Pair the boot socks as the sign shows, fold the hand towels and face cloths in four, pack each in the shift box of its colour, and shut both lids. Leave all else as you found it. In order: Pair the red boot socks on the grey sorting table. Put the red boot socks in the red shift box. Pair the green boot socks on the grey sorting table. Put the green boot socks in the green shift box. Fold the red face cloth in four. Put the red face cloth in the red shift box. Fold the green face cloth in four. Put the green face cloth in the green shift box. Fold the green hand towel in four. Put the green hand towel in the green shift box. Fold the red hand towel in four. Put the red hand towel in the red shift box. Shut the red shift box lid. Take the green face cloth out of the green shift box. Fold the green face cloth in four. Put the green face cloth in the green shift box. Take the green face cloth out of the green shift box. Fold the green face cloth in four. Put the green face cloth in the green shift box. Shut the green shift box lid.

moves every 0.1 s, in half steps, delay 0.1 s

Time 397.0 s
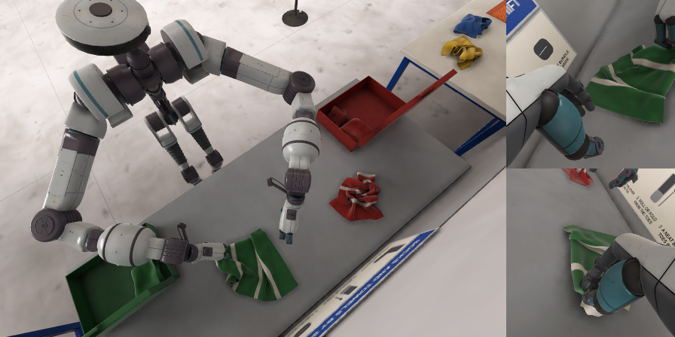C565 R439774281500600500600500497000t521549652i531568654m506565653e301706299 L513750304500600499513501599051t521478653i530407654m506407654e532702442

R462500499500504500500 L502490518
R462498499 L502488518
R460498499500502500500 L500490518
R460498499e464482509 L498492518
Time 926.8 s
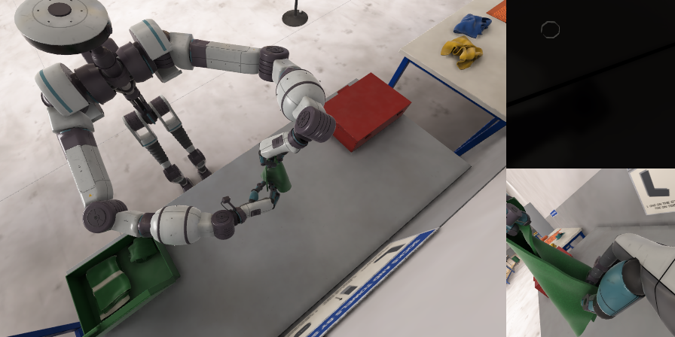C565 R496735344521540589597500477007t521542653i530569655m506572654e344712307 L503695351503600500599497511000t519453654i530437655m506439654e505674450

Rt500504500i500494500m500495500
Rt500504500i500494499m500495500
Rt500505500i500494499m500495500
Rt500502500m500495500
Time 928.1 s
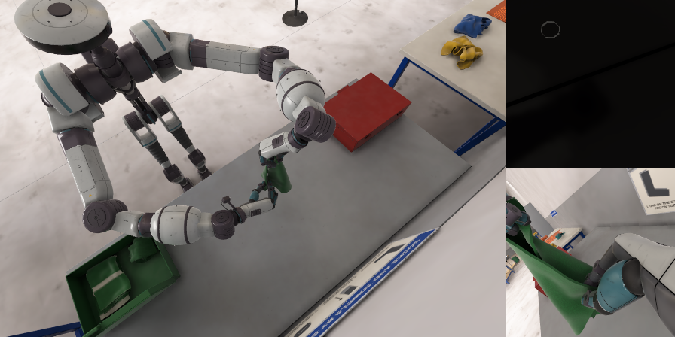C565 R496735344521540589597500477000t522545654i530565655m506564654e344712307 L503695351503600500599497511000t519453654i530437655m506439654e505674450

hold
hold
hold
hold
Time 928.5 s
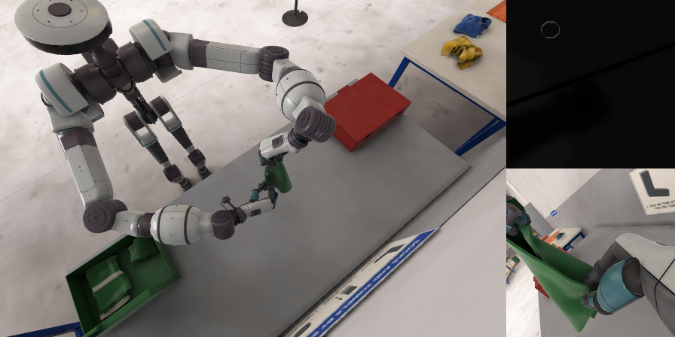C565 R496735344521540589597500477000t522545654i530565655m506564654e344712307 L503695351503600500599497511000t519453654i530437655m506439654e505674450

hold
hold
hold
hold
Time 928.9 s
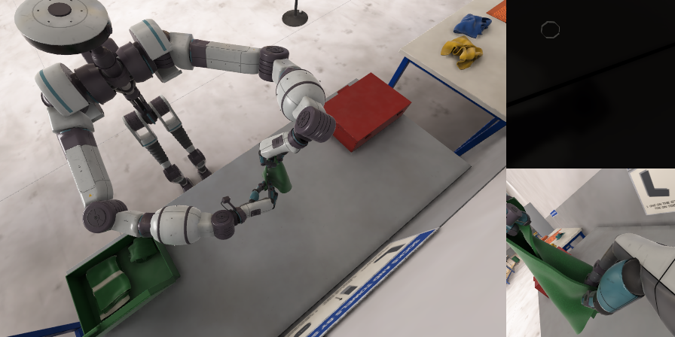C565 R496735344521540589597500477000t522545654i530565655m506564654e344712307 L503695351503600500599497511000t519453654i530437655m506439654e505674450

hold
hold
hold
hold
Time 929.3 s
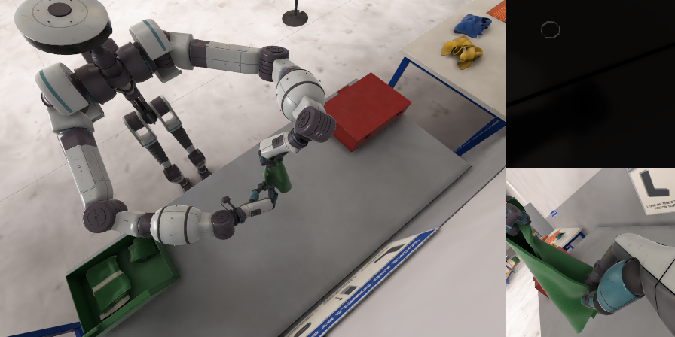C565 R496735344521540589597500477000t522545654i530565655m506564654e344712307 L503695351503600500599497511000t519453654i530437655m506439654e505674450

hold
hold
hold
hold
hold
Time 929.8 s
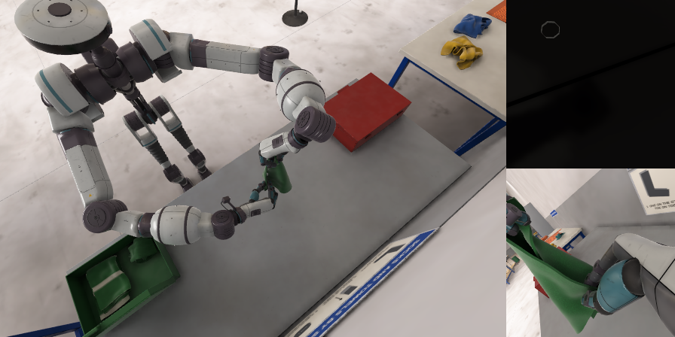C565 R496735344521540589597500477000t522545654i530565655m506564654e344712307 L503695351503600500599497511000t519453654i530437655m506439654e505674450

hold
hold
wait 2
Re501518508
R500500502e500540518
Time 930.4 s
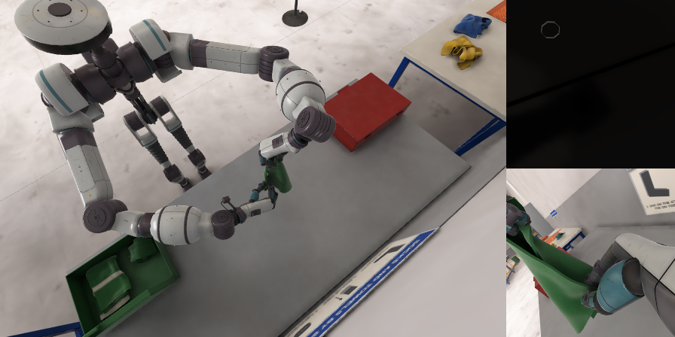C565 R496735344521540589597500477000t522545654i530565655m506564654e344713308 L503695351503600500599496511000t519453654i530437655m506439654e505674450

Re503552525
Re504554529
Re506556531
R498502500e509556536
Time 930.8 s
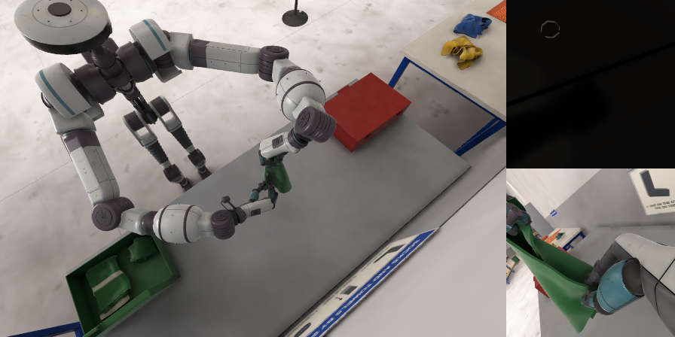C565 R496735344521541589597500477000t522545654i530565655m506564654e345724314 L503695351503600500599497511000t519453654i530437655m506439654e505674450

Re511554538
R500500500e515552540
Re518552545
R500502500e515544538 L500500498500498500500
